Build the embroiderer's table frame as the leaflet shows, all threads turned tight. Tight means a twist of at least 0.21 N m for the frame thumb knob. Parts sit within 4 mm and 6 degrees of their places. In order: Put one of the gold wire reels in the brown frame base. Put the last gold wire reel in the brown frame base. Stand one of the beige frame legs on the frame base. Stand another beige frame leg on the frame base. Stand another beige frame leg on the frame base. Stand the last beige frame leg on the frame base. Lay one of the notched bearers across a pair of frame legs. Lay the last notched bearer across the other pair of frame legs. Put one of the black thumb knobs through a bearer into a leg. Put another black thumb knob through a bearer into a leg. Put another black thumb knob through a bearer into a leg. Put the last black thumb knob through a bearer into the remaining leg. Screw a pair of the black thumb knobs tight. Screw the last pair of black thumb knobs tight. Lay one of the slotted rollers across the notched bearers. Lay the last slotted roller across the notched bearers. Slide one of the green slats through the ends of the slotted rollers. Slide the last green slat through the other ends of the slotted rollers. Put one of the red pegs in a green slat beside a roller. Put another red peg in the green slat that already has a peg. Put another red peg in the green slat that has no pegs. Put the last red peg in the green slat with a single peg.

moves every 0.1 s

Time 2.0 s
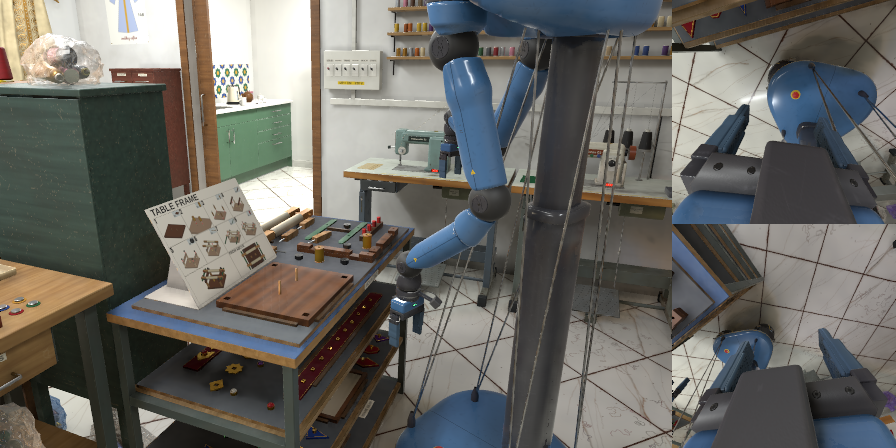C517 R610613767500600500573500569094e629570691 L545696585500600500573500569094e585579545

L503523499
L502512500
hold
L500500499
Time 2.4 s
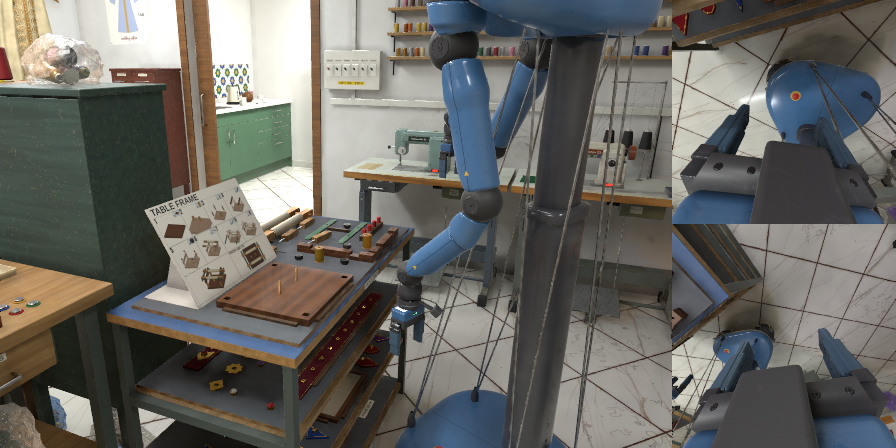C517 R610613767500600500573500569094e629570691 L546701585500600500573500569094e581581548

hold
hold
B501501504
B503503513
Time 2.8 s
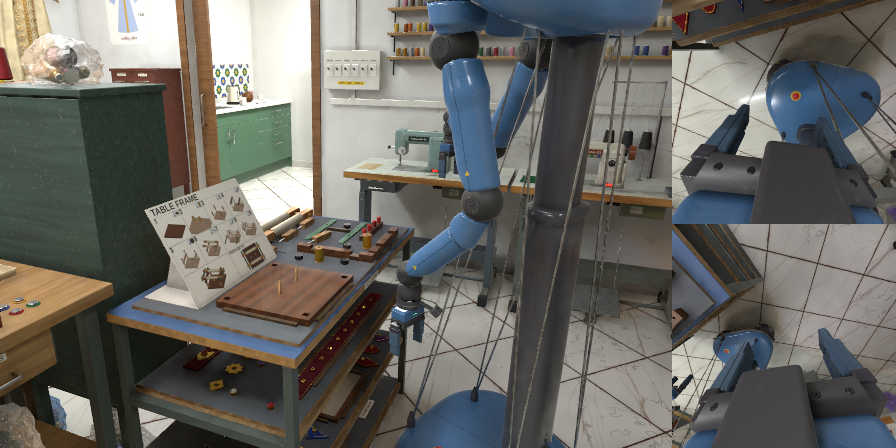C517 R609613767500600500572500569094e628570691 L546701584500600500572500569094e581581548

B506506525
B510510537
B513513548
B514515558
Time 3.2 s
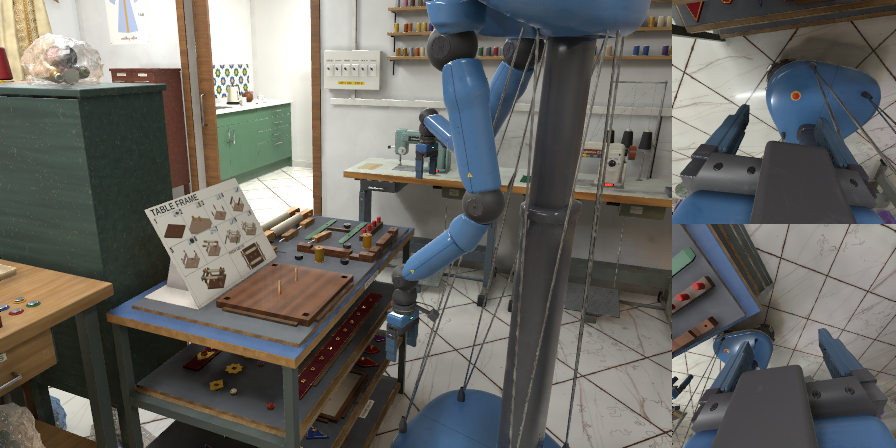C517 R580613765500600500563500578094e612570692 L540701576500600500563500578094e580581545

B515517565
B517518570
B518519573
B517519573
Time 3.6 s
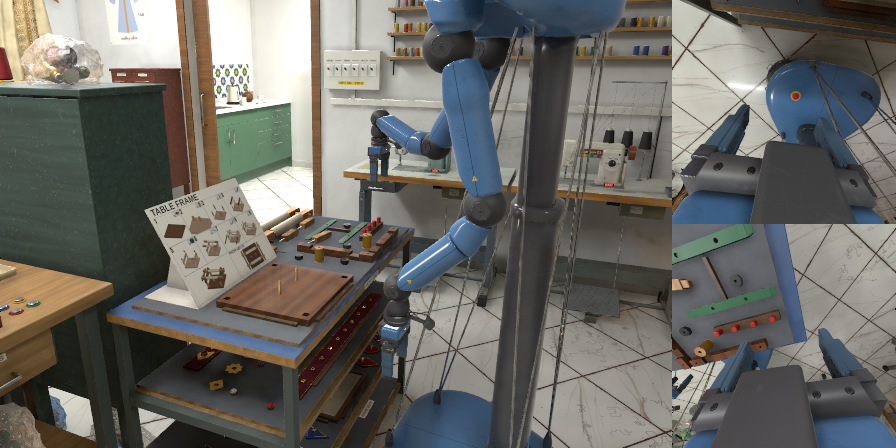C517 R531613752500600500544500590094e579570688 L534701559500600500544500590094e580581538

B517519572
B516518569
B515516563
B513514555
